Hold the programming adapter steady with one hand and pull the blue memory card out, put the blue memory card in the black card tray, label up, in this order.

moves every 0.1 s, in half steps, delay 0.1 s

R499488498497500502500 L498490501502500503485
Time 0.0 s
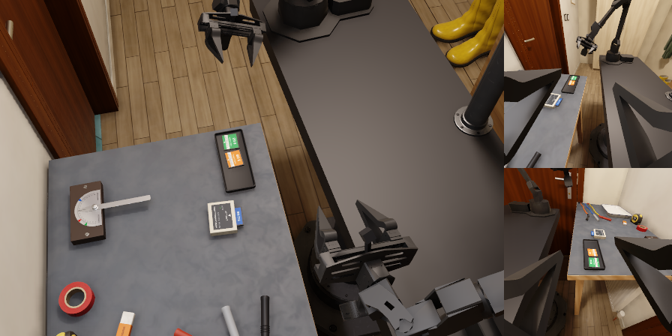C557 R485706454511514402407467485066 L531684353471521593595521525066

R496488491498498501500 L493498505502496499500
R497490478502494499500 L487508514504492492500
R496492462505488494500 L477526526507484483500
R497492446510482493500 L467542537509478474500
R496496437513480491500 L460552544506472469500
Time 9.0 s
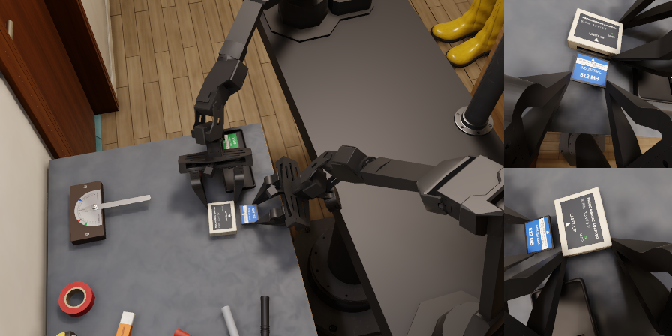C557 R478743387511581442401506489055 L496741383429570493492501600042

R495470496494500502507
R495462493 L497472502
R497450499492500503500 L496464508
R492436510 L494454516
R490422528 L493446525506498505500
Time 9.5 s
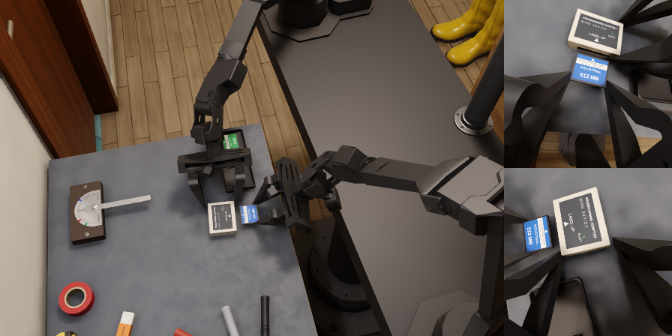C557 R477743387511581442401506490062 L497740382429570493491502600042

R485410542491502504505 L489438537508496504500
R477406562 L488444550508496502500
R476412577 L485452556508496497500
R477418594 L481462567507494495500
R478422602 L477472576507494493500
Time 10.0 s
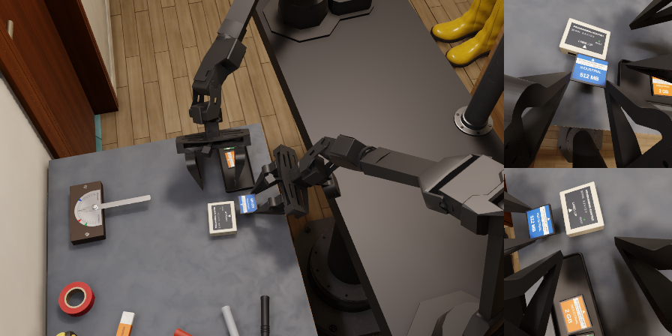C557 R476735399511581442401506489066 L495735388431572491489501599042

R482430607492502503500 L470476591509494489500
R483436606 L468480598510496486500
R486446590 L466484584509494482500
R489452568 L470488562509494482500
R494460541495502503500 L476490539509494484500
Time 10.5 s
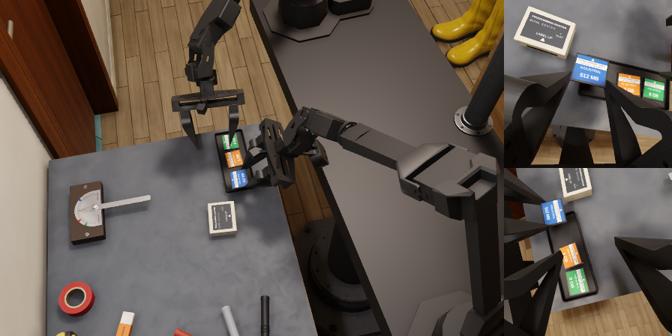C557 R474729418511580441401505489066 L491734402438578490485501599042

R496464519 L480488521506494488500
hold
hold
hold
hold
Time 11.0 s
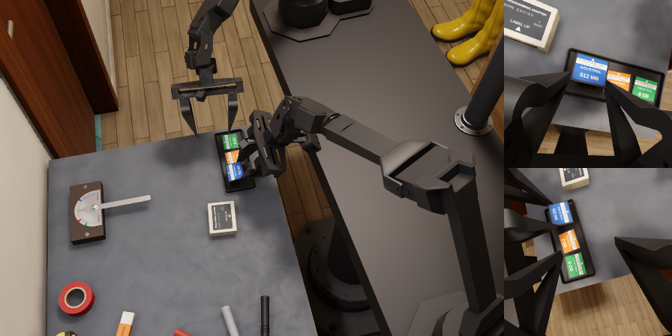C557 R473728423511581442401506490066 L489736406447584490482501598042

L497490507501500504500
L503502508499500506500
L503510508499498506500
L506514508499500506500
L505512507
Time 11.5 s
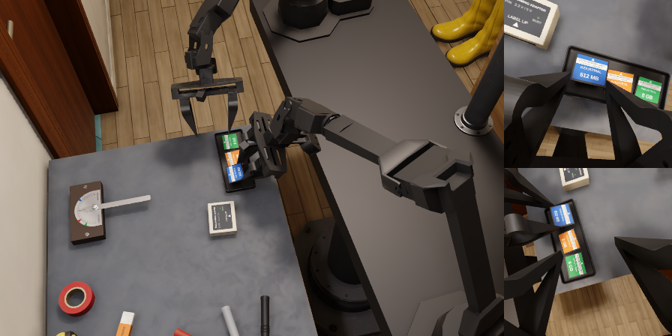C557 R473728423511581442401506490066 L490739406446583488481502598042

L501506504
hold
hold
hold
L501494504501500502510
L501494504501500502505
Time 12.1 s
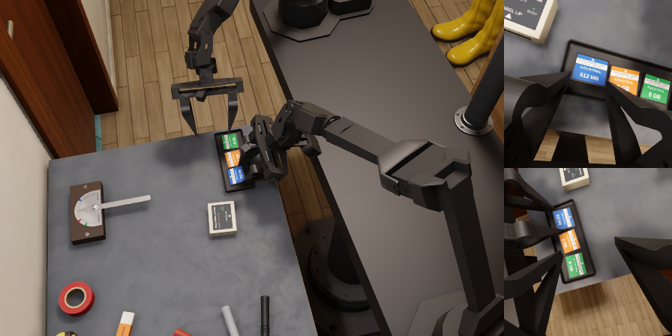C557 R473728423511581442401506490066 L490740406445583488481502598042

hold
hold
L499484506
L501458512505502504500
L501428519507502507500
L509404520
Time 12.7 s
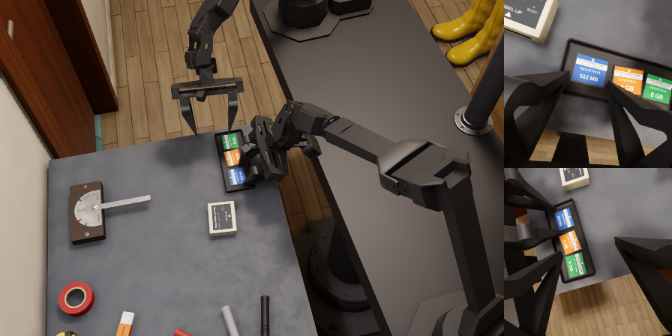C557 R473728423511581442401506490066 L490741406446583487481503598047

L519384524
L535376522510502508500
L550384519509502506519
L553398517508502504500
L549418515
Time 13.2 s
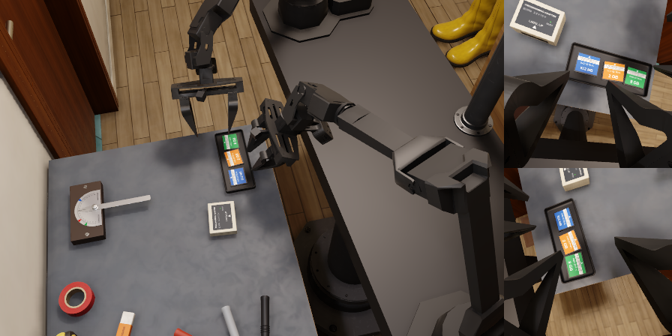C557 R473728423511581442401506490066 L496728408445583488481502598062

L533440509505500504500
hold
hold
hold
hold
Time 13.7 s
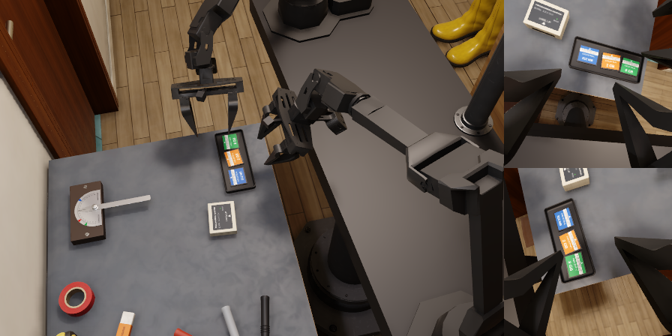C557 R473728423511581442401506490066 L501723409445583487481503598066

hold
L499464503508500504500
hold
hold
L499466503
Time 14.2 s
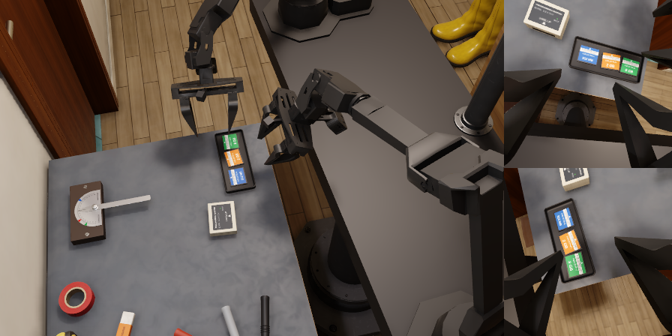C557 R473728423511581442401506490066 L501723409445583487481503598066

hold
hold
hold
hold
hold
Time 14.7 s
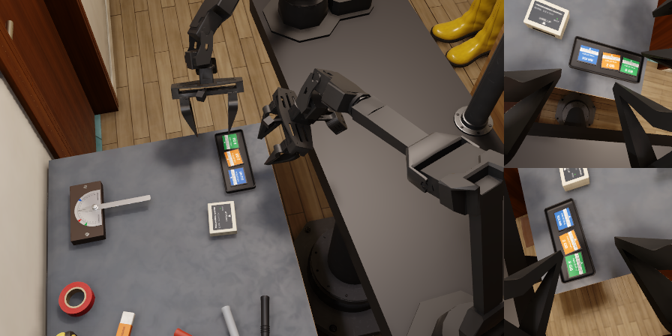C557 R473728423511581442401506490066 L501723409445582487479502598066

done
